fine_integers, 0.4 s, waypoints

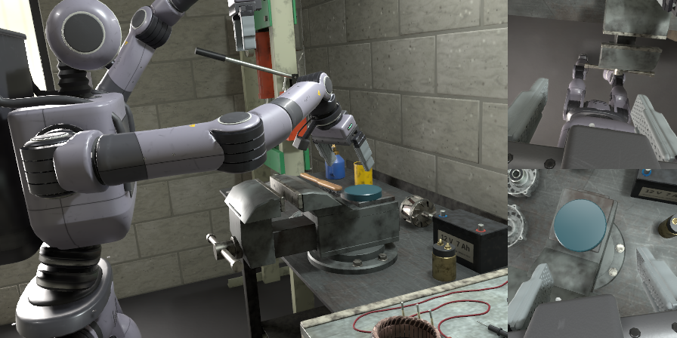R 631 -46 260, 44 28 -86, 53 -85 -1, 94. L 447 115 542, 0 0 -100, 0 -100 0, 94. Camera 235 -1051 516, 17 96 -23, 98 -19 -10
63121,-4587,25994,-27749,-7886,-7711,9396,44686,11516,54223,31403,30,23,9400

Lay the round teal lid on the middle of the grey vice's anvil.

done
